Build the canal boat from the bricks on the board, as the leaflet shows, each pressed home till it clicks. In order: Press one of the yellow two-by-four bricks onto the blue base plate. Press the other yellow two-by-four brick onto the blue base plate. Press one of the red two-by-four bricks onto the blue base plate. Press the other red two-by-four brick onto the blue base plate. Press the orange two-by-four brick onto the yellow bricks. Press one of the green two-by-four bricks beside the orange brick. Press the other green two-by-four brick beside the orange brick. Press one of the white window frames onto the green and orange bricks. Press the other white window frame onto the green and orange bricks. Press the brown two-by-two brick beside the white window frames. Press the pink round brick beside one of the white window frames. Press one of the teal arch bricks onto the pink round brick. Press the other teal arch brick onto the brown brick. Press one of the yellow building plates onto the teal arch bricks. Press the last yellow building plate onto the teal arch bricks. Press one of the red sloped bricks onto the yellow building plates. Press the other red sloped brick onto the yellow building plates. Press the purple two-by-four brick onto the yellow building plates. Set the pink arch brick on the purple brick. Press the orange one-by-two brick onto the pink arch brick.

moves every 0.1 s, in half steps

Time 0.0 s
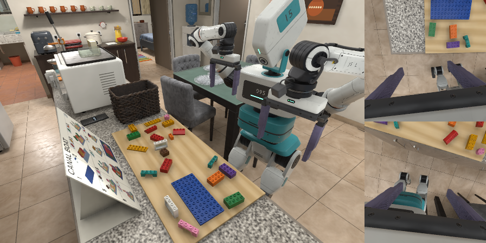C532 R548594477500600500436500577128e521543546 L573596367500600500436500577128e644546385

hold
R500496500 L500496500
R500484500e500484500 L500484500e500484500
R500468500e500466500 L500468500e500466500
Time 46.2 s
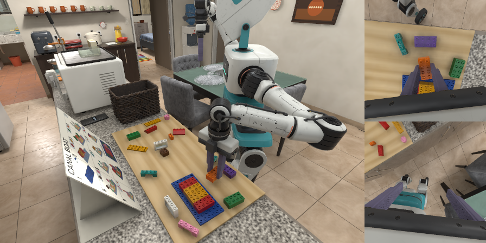C532 R525569537500600500508500600128e553517604 L526636380499600500576500435030e600582367

L468482471500434500500e466496488
L468488471500434500500e468498490
L468490471500434500500e466492490
L470492471500434500500e467494492
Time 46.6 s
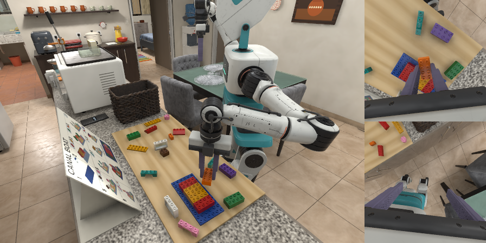C532 R525569537500600500508500600128e553518604 L519633373500600501598500479030e593581365

L468494471498434501500
L468496471498434501500
L470500471500434500500
L472500472500440500500
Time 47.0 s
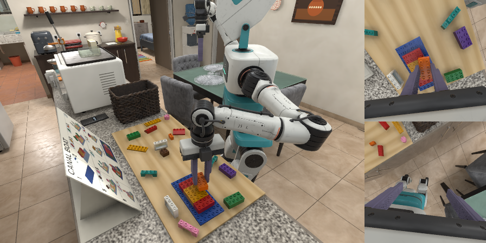C532 R525569537500600500508500600128e553518604 L512632367500600500596500529030e586579363

L476502479498452501500
L484504488498470501500
L494502493500488500500
L499500498
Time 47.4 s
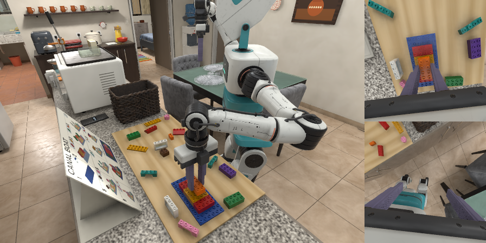C532 R525569537500600500508500600128e553518604 L509633364500600500586500552030e583578363

hold
hold
L500510500
L498518499
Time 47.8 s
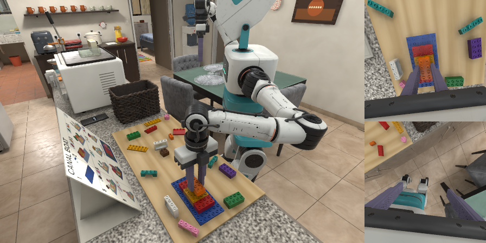C532 R525569537500600500508500600128e553518604 L509633364500600500586500551030e583578363

L498518499
L500514500
L500512500
L500510500
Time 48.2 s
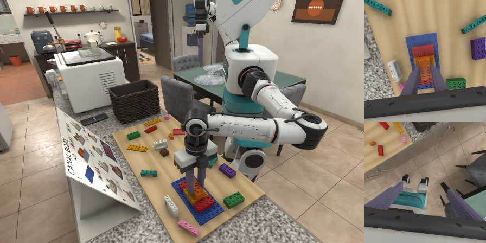C532 R525569537500600500508500600128e553518604 L509637364500600500586500551030e583578363

hold
hold
L500512500
L500520500
L500526500500500500500e504508501
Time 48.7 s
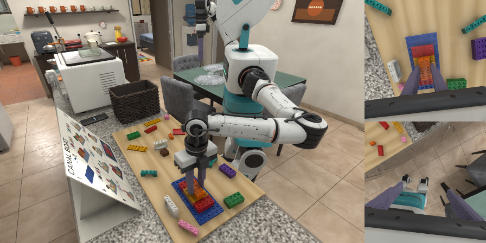C532 R525569537500600500508500600128e553518604 L509637364500600500586500551030e583577363

L500530500
hold
hold
L500512500
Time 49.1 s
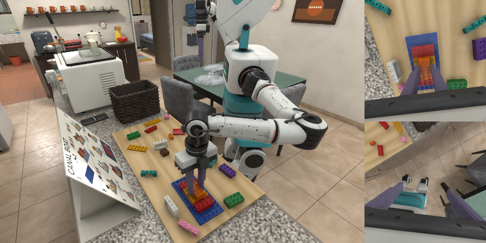C532 R525569537500600500508500600128e553518604 L509638364499600499586501551030e583578363

L500502500
L500500500
hold
hold
hold
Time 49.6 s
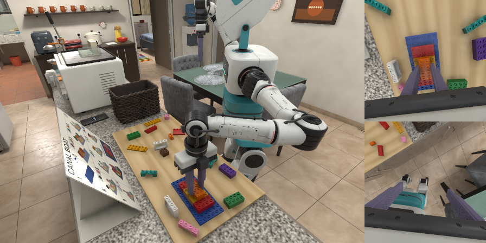C532 R525569537500600500508500600128e553518604 L509638364500600500586500551030e583578363

L501500502500500500540
L501500502500500500540
L500500500502500499540
L500500500502500499540
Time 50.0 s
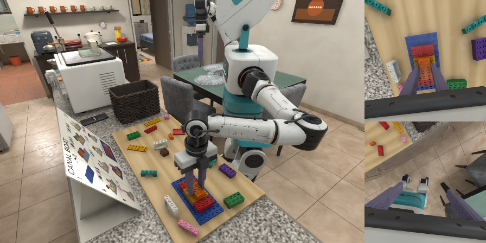C532 R525569537500600500508500600128e553518604 L509638364500600500586500551045e584578363

L500500500500500500540
L500500500500500500522
hold
hold
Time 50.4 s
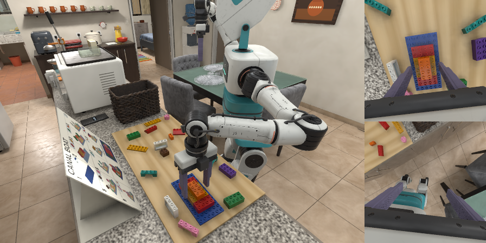C532 R525569537500600500508500600128e553518604 L509638364500600500586500551077e584578363

L500496500
L495476505
L486458516
L462466545
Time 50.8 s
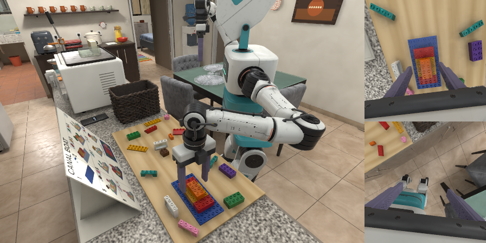C532 R525569537500600500508500600128e553518604 L506632366500600500586500552077e582578362

L441484573500498500500
L430494587
L428498587
L430502587
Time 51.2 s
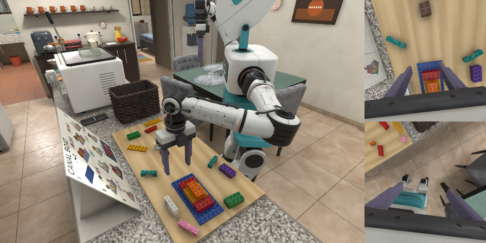C532 R525569537500600500508500600128e553518604 L493631383500600500585500552077e565574362

L430502587
L430502587e406478527
L430504587500498500500
L429502585
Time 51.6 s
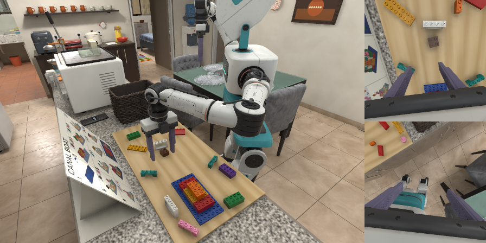C532 R525569537500600500508500600128e553518604 L476632404501600499585500553077e544570368

L430506587
L430506587
L430506587
L429506585501498502500e423490563
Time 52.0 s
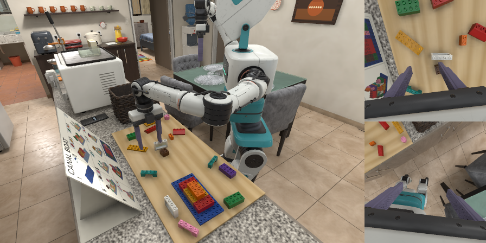C532 R525569537500600500508500600128e553518604 L461633423501600500585499553077e524568379

L429508585e425492571
L427506585e431494578
L430508587
L430510587
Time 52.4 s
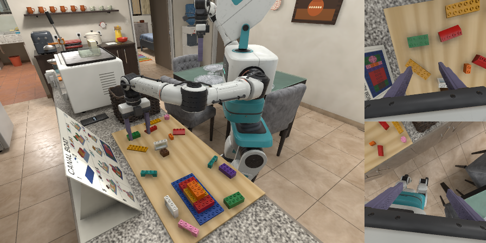C532 R525569537500600500508500600128e553518604 L447634440501600500584499554077e508567397

L430514582
L443516567
L459514548501498502500
L477508524
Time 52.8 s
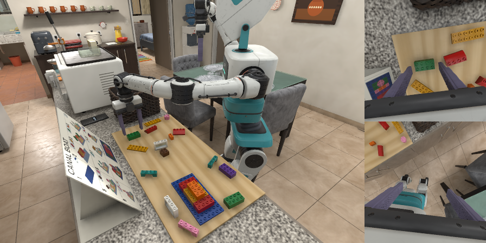C532 R525569537500600500508500600128e553518604 L434638456501600500584499555077e499569417

hold
hold
hold
hold
L500500500
